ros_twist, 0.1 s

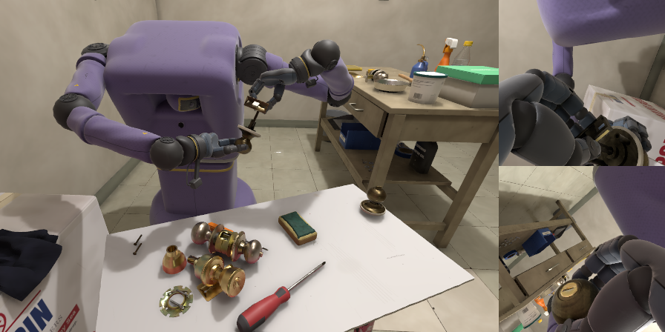R 474 234 181, -21 98 7, -94 -18 -28, 40, tips 17 12 106, 26 67 106, 7 67 106. L 428 284 276, 40 -39 -83, 30 91 -29, 8, tips 17 -28 105, 26 -52 106, 7 -52 106. Camera 1088 278 461, -87 -3 -48, -4 100 1

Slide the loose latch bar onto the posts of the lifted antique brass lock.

right_twist: {linear: {x: 0.000, y: 0.000, z: 0.000}, angular: {x: 0.00, y: 0.00, z: 0.00}}
right_gripper: {position: 0.025}
right_thumb: {thumb_x: 0.000, thumb_y: 0.000, thumb_z: 0.000}
right_index: {index_x: 0.000, index_y: 0.000, index_z: 0.000}
right_middle: {middle_x: 0.000, middle_y: 0.000, middle_z: 0.000}
left_twist: {linear: {x: 0.016, y: -0.023, z: -0.043}, angular: {x: 0.00, y: 0.00, z: 0.00}}
left_gripper: {position: 0.000}
left_thumb: {thumb_x: 0.000, thumb_y: 0.000, thumb_z: 0.000}
left_index: {index_x: 0.000, index_y: 0.000, index_z: 0.000}
left_middle: {middle_x: 0.000, middle_y: 0.000, middle_z: 0.000}
